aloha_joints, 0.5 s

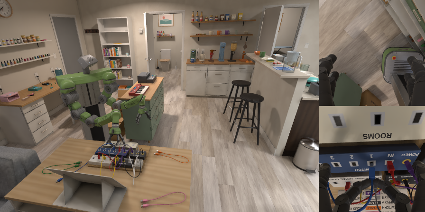R joints -29 16 44 59 27 -141 29, 594 -37 875, 32 -32 -89, 73 68 2, 126, tips 18 -84 143, 18 82 143, -18 9 145, -18 -9 145. L joints 34 -39 93 64 74 -164 130, 363 386 853, 0 0 -100, 0 -100 0, 126, tips 18 74 147, 18 -74 147, -18 -74 147, -18 74 147. Torso joints 607. Base. Camera 1777 -420 1775, -73 53 -43, 60 80 -4
[0.588, -0.682, 1.630, 1.113, 1.295, -2.861, 2.277, 1.00, 0.018, 0.074, 0.147, 0.018, -0.074, 0.147, -0.018, -0.074, 0.147, -0.018, 0.074, 0.147, -0.507, 0.284, 0.768, 1.038, 0.470, -2.459, 0.509, 1.00, 0.018, -0.084, 0.143, 0.018, 0.082, 0.143, -0.018, 0.009, 0.145, -0.018, -0.009, 0.145, 0.607, 0.000, 0.000, 0.000]

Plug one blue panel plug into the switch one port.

[0.588, -0.682, 1.630, 1.113, 1.295, -2.861, 2.277, 1.00, 0.018, 0.074, 0.147, 0.018, -0.074, 0.147, -0.018, -0.074, 0.147, -0.018, 0.074, 0.147, -0.502, 0.284, 0.755, 1.035, 0.468, -2.438, 0.499, 1.00, 0.018, -0.083, 0.143, 0.018, 0.083, 0.143, -0.018, -0.004, 0.140, -0.018, 0.004, 0.139, 0.607, 0.000, 0.000, 0.000]
